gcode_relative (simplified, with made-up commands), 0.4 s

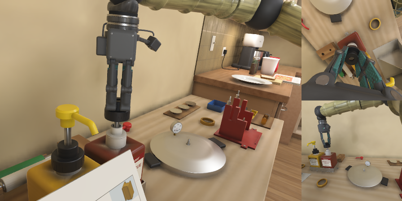R 720 149 265, -1 0 -100, -68 73 0, 32. Camera 420 479 418, 52 -79 -32, -81 -57 11

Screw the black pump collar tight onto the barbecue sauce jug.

G91 G1 X-0.8 Y-0.3 Z-11.0 A0.0 B0.0 C0.0 S0.0
